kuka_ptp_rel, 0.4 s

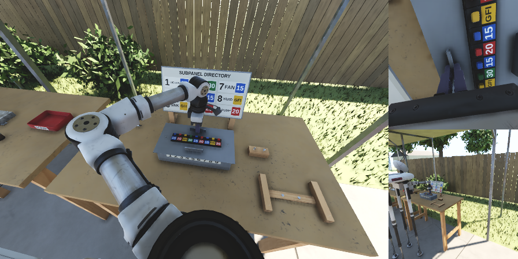R joints -62 98 90 104 81 88 47, 726 83 92, -1 -1 -100, -100 -2 1, 6. Torso joints 642. Base. Head 10 46. Camera 250 14 585, 69 12 -72, 18 -98 0

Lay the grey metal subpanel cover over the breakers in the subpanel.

PTP_REL {A1 -0.23, A2 -0.10, A3 0.15, A4 0.54, A5 0.49, A6 -0.43, A7 -0.30}
GRIP(21.7)
